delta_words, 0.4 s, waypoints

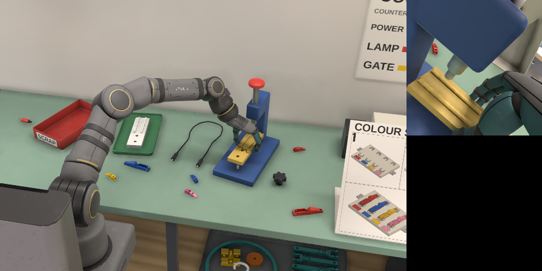R 140 940 1291, 6 99 12, 89 0 -45, 43, tips 13 12 104, 18 67 105, 3 67 105. Base. Camera 1010, 1 58 82, 100 -1 0

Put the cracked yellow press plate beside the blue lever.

R left 26 up 3 near 39 tipaway 0 close 15t501520497i500488499m500492499 B500500500
